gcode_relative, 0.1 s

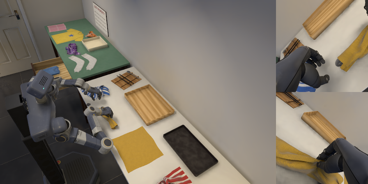R 472 -26 878, 26 3 -97, 96 13 26, 0, tips 14 38 125, 22 50 126, 4 50 126, -13 47 121, -28 49 109. L 449 199 902, 0 0 -100, -98 18 0, 34, tips 15 -22 125, 21 -71 126, 4 -71 125, -13 -72 122, -28 -73 109. Base. Camera 109 -1141 2159, 38 65 -66, 86 -50 0

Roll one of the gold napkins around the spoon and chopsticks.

T1 G91 G1 X0.2 Y-0.2 Z-0.7 A0.1 B0.3 C0.0 S0.6
